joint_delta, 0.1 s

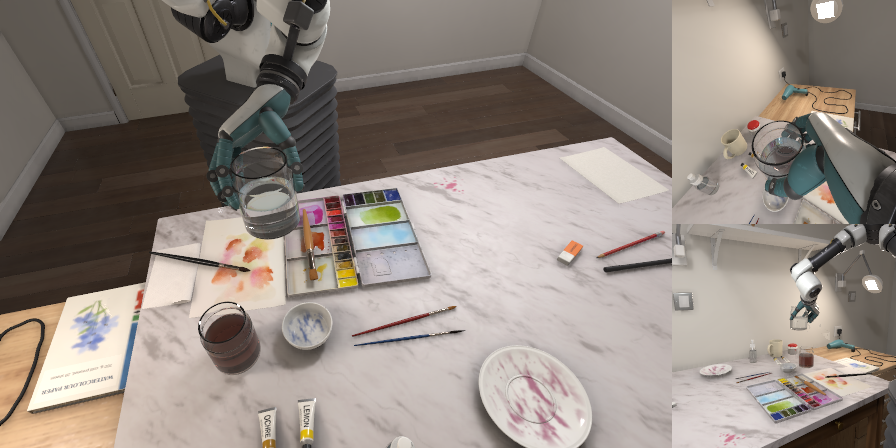R joints -14 143 107 -101 75 2, 456 -495 275, 57 -41 -71, -59 -81 -1, 69, tips 15 6 125, 21 90 125, 4 91 125, -13 87 122, -27 84 111. Torso joints 236. Camera 747 -755 577, -41 58 -70, 84 54 -5

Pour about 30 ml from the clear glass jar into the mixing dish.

R517496507496509498485t502543490i499475498m500486499r501494500l500502499 T486
